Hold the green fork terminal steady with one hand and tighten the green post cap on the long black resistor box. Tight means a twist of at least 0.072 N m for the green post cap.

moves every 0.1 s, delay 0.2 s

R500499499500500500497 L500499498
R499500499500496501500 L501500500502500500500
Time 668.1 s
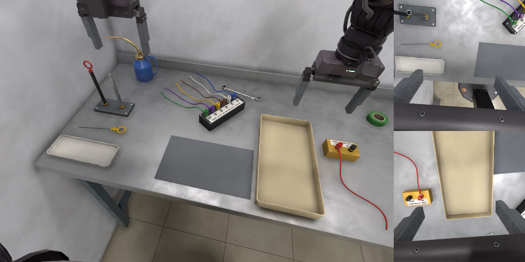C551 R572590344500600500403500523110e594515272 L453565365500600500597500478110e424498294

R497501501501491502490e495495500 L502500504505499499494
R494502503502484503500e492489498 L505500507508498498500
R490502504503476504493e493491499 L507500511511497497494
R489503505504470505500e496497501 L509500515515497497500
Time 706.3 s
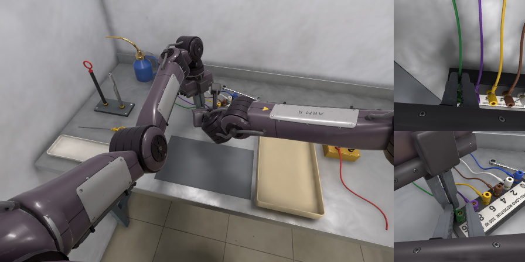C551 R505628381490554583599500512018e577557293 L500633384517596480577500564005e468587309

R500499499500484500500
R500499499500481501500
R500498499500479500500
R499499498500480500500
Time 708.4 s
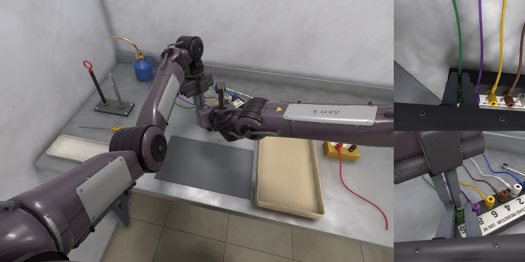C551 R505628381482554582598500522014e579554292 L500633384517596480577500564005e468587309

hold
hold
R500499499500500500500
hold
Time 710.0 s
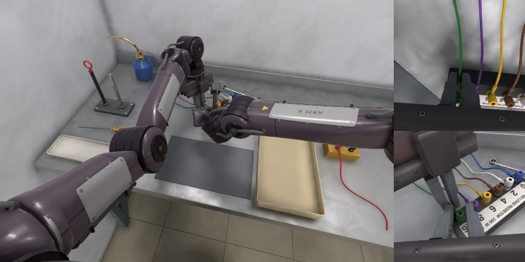C551 R505628381490554583599500512018e577556293 L500633384516597480577500564014e468587309

R501490491 L500489498
R502482484500500500503 L500481498
R503474477 L500473499502500500500
R503468471500500500505 L502467503505500499507
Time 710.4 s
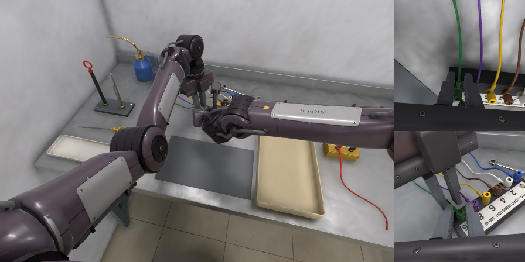C551 R505625378490555583599500512018e579554292 L500630384516597480577500564014e469586309

R504463468e516488493 L503464509509500498500
R504463468500501500503e512488493 L504465513512501497511
R503465470e508489495 L503468514512500497500
R503471475e506492496 L502474512510500498500
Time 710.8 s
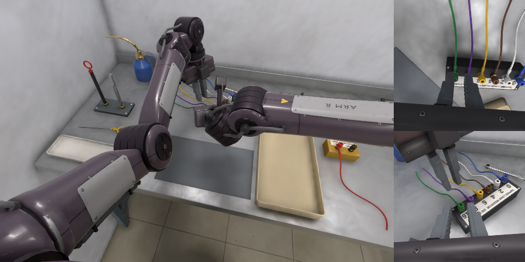C551 R507609364490554583599500512026e586549289 L501615389519598492577490563025e471585309

R502478482 L502481509507500498500
R501486488 L501489504504500499500
L500495501
L500498499501500500503
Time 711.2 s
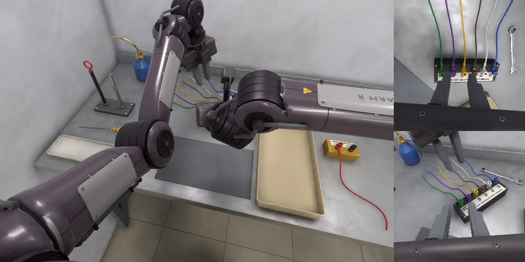C551 R508600356490554583599500512026e588546287 L502606393522598503576481562025e472583310

hold
hold
hold
hold
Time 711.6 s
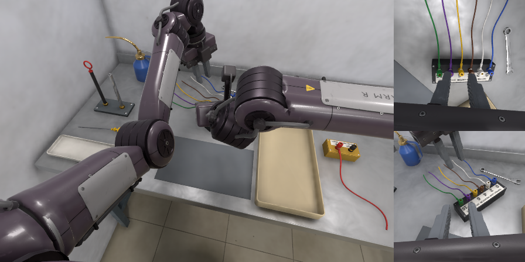C551 R508599356491554583599500511026e588546287 L502606393522598504576481562027e472583309

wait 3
L500500499
hold
L499499499
L499499499
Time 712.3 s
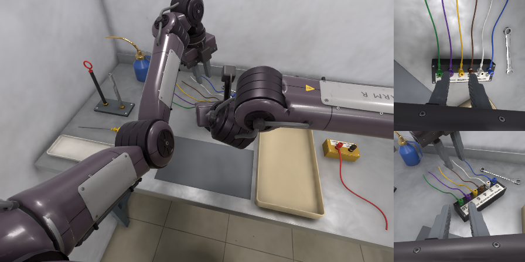C551 R508599356491554583599500511026e588546287 L502606393522598504576481562028e472583309

hold
hold
hold
hold
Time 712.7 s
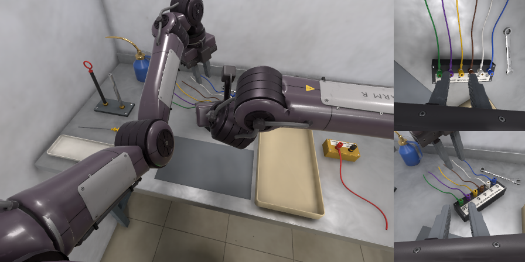C551 R508599356491554583599500511026e588546287 L502606393522598504576481562028e472583309

hold
hold
hold
hold
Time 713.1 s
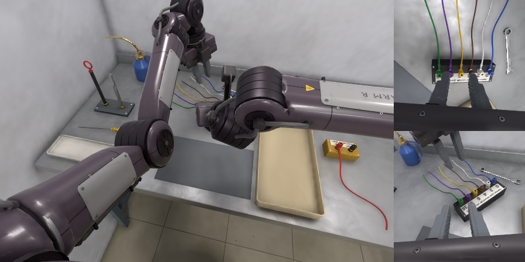C551 R508599356491554583599500511026e588546287 L502606393522598504576481562028e472583309

hold
hold
hold
hold
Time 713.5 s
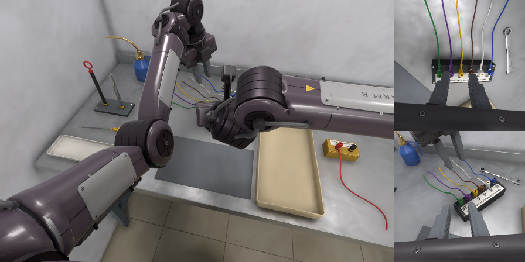C551 R508599356491554583599500511026e588546287 L502606393522598504576481562028e472583309

done
